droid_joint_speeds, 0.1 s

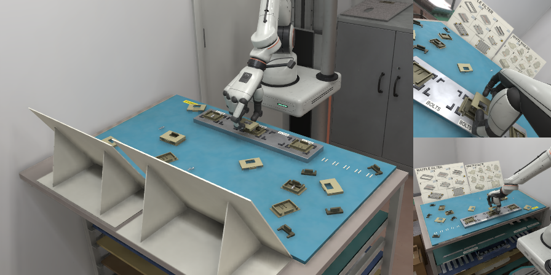R joints -27 -7 142 -67 22 76, 486 169 54, 5 1 -100, 100 0 5, 25, tips 23 35 155, 24 99 157, 9 64 89, -14 60 80, -31 59 72. Torso joints 427. Base. Camera 1700 1137 904, -63 -60 -50, -66 75 -7

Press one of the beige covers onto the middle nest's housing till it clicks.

[-0.09, -0.03, 0.03, -0.04, 0.07, 0.07, 0.93, 0.009, 0.067, -0.026, 0.010, -0.050, -0.020, 0.000, -0.010, 0.021, 0.002, -0.003, 0.013, 0.010, -0.010, 0.010, 0.000, 0.000, 0.000, 0.00]
